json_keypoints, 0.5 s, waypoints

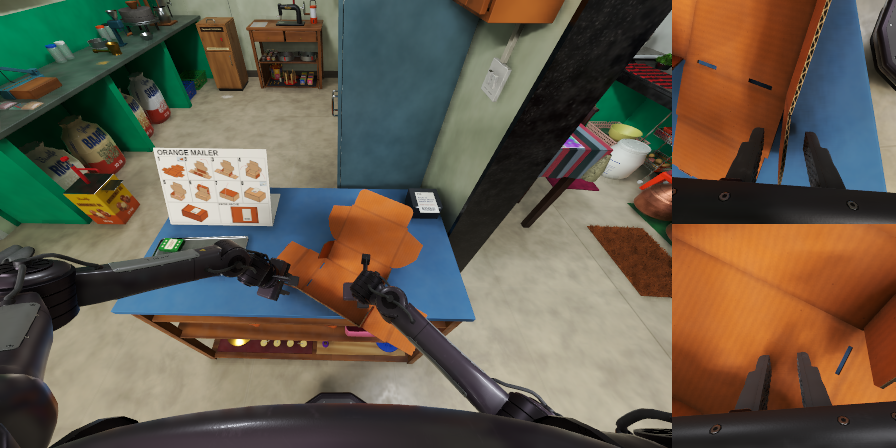R 466 -77 817, 32 0 -95, -1 -100 0, 25. L 488 155 841, 25 -25 -93, -90 30 -32, 38. Base. Head 0 50. Camera 131 1 1578, 64 0 -77, 0 -100 0
{"right": {"points": [426.9, -76.3, 930.9, 466.0, -54.1, 817.3, 465.6, -99.1, 817.3]}, "left": {"points": [458.2, 185.5, 953.0, 462.4, 163.7, 831.5, 514.4, 146.2, 850.3]}, "base": [0.0, 0.0, 0.000], "head": [-0.001, 0.872]}

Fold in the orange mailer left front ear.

{"right": {"points": [425.8, -77.2, 924.8, 463.4, -55.0, 810.8, 463.1, -100.0, 810.8]}, "left": {"points": [458.5, 185.2, 952.9, 469.1, 161.6, 833.8, 508.0, 148.3, 847.8]}, "base": [0.0, 0.3, 0.000]}
